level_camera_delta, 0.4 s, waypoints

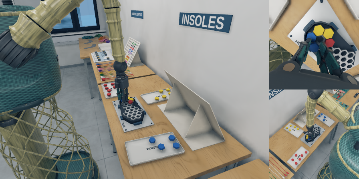R -106 564 938, -1 100 0, 75 0 -66, 29. Base. Camera 641, -2 47 88, 100 4 0

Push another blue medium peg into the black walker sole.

R500507500500500500489 B500500500
